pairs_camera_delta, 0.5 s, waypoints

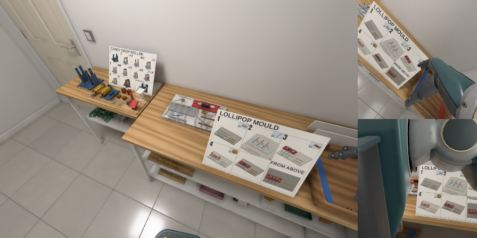R 468 157 393, 0 67 75, 17 -74 66, 96, tips 15 -12 123, 21 106 124, 4 106 125, -13 107 122, -28 104 102. Base. Head 10 48. Camera 704, 0 -67 -75

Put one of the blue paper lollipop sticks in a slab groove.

position x=-132 y=-105 z=+83 rotation rx=+4.2 ry=-17.1 rz=-7.9
